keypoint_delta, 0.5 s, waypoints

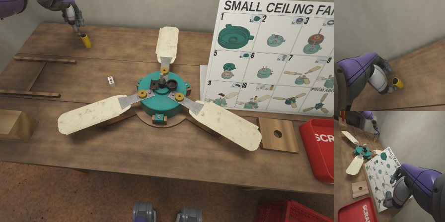R 440 146 163, 1 100 0, -60 0 80, 16, tips 17 25 106, 17 69 108, 6 44 74, -10 40 66. L -333 384 571, 0 100 0, 17 0 -99, 42, tips 15 -19 124, 24 -75 125, 7 -76 125, -10 -40 66. Base. Head 6 61. Camera 469, 0 88 48, 100 0 0

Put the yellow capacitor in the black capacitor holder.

R500500500503500496497500504t500500500i500500500m500500500r500500500 L501538502500501495499501504t500500500r500500500 B500500500 E500500
